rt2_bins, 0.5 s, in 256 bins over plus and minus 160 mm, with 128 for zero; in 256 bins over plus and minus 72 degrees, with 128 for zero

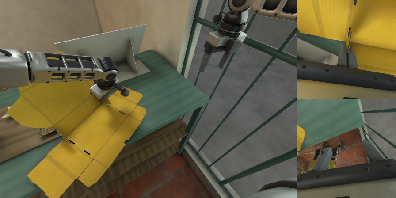R 475 -338 1040, -1 5 -100, 15 -99 -5, 80. L 553 101 880, 29 27 -92, -70 72 0, 2. Base. Head -12 49. Camera 116 -16 1328, 65 -14 -75, -21 -98 0

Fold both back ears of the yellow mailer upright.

0 128 128 128 128 128 128 69 119 118 118 154 103 125 255 128 128 128 128 128
